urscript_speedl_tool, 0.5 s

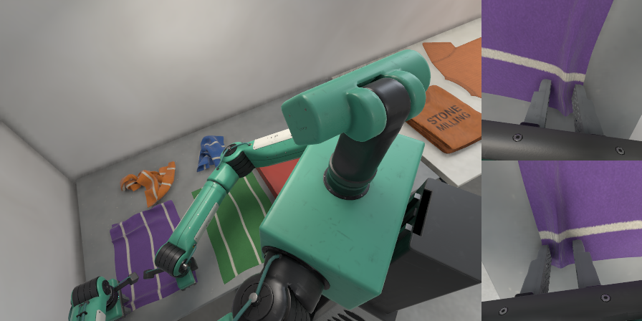R -259 943 211, -1 100 0, -43 -1 90, 26. L -463 943 124, 0 100 0, 42 0 -91, 25. Base. Camera 957, -7 80 59, 100 9 0

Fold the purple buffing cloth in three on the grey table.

speedl(in_tool([0.000, 0.000, 0.000, 0.01, 0.00, 0.00]), a=5) # right
rq_move(228) # right
speedl(in_tool([0.000, 0.000, 0.000, -0.01, -0.01, 0.00]), a=5) # left
rq_move(228) # left
set_base([0.000, 0.000, 0.000])
